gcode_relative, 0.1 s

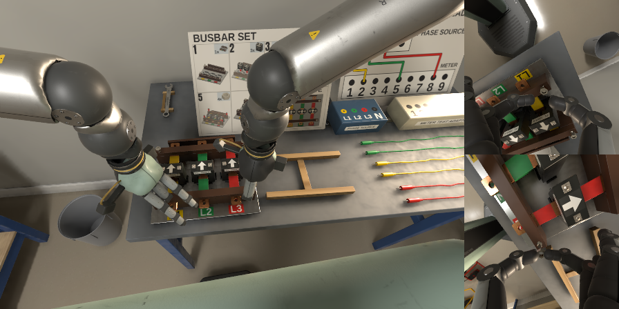R 368 -100 86, -1 1 -100, 89 -45 -1, 7, tips 0 -14 129, 23 90 138, 0 11 131, -23 90 139. L 374 140 93, 1 0 -100, 61 79 1, 19, tips 0 20 129, 23 -103 129, 0 -18 130, -23 -103 129. Base. Head -9 56. Camera 125 -11 592, 55 -9 -83, -16 -99 0

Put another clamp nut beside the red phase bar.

T1 G91 G1 X0.4 Y2.1 Z-2.3 A0.0 B0.0 C0.0 S0.0
T2 G91 G1 X0.0 Y0.0 Z0.0 A0.0 B0.0 C0.0 S19.6
